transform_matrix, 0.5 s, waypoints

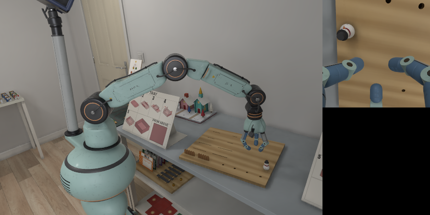R 475 -472 100, 6 -3 -100, 18 98 -2, 38, tips 0 -27 147, 23 14 147, -24 14 147. Base. Camera -400 -899 701, 59 72 -38, 74 -66 -10
matrix: -0.981 0.181 0.063 0.475 0.180 0.983 -0.029 -0.472 -0.067 -0.017 -0.998 0.100; gripper: 0.038; thumb: 0.000 -0.027 0.147; index: 0.023 0.014 0.147; middle: -0.024 0.014 0.147
base: 0.000 0.000 0.000

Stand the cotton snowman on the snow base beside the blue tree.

matrix: -0.987 0.159 0.028 0.456 0.158 0.987 -0.030 -0.536 -0.033 -0.025 -0.999 0.085; gripper: 0.039
